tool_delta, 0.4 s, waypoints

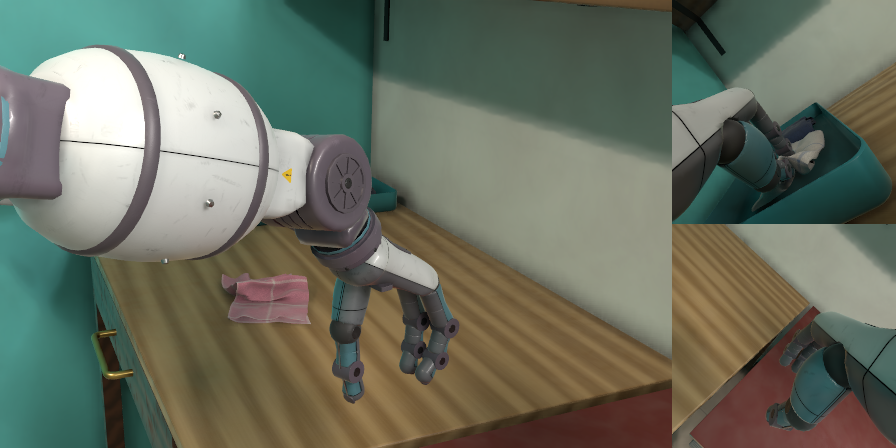R 56 404 774, 0 100 -1, 79 1 62, 62, tips 21 17 154, 30 99 155, 6 99 154. L -137 500 1788, 55 78 29, -73 62 -28, 0, tips 20 -44 153, 31 -62 155, 4 -57 153. Base. Camera 543, 0 30 95, 100 -1 0

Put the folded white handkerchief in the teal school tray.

R500500500500500499501t500500500i500500500m500500500 L499505496495500500500t505470488i498520490m502505496 B500500500
